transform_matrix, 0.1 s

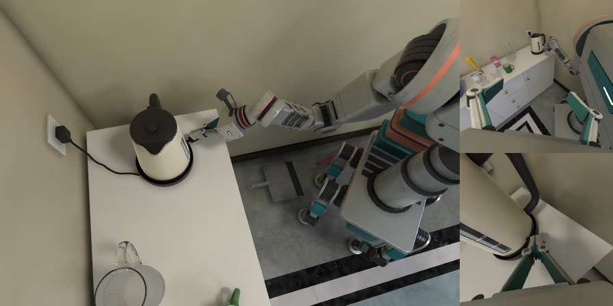R 369 -740 851, 37 -67 -64, -93 -30 -22, 0. L 319 97 1237, 18 -83 -52, -96 -2 -30, 144. Camera 693 -473 1621, -39 -16 -91, -51 86 6
right matrix: 0.044 -0.927 0.372 0.369 -0.673 -0.303 -0.675 -0.740 0.738 -0.221 -0.637 0.851; gripper: 0.000
left matrix: -0.234 -0.955 0.182 0.319 -0.552 -0.023 -0.833 0.097 0.800 -0.295 -0.522 1.237; gripper: 0.144

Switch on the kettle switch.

right matrix: 0.044 -0.927 0.373 0.368 -0.672 -0.303 -0.675 -0.740 0.739 -0.221 -0.637 0.850
left matrix: -0.234 -0.955 0.182 0.319 -0.552 -0.024 -0.833 0.097 0.800 -0.295 -0.522 1.237
